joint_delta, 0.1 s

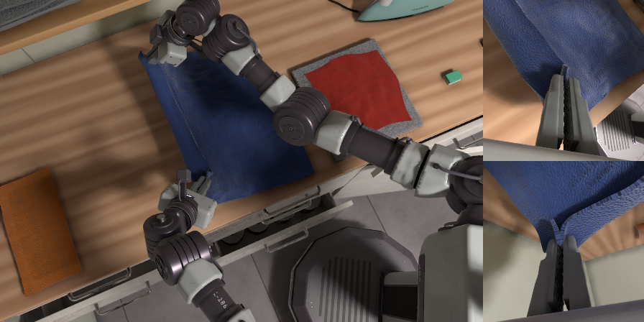R joints 71 19 33 43 -9 -86 -37, 764 -479 136, 58 12 -81, -20 98 0, 4. L joints 98 -8 -115 47 -30 51 -109, 588 -209 107, -19 -68 -71, -96 27 1, 4. Torso joints 720. Camera 479 5 1097, 3 -26 -96, -99 -13 0

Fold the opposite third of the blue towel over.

R517500471413522585511496 L485491477449511529493496
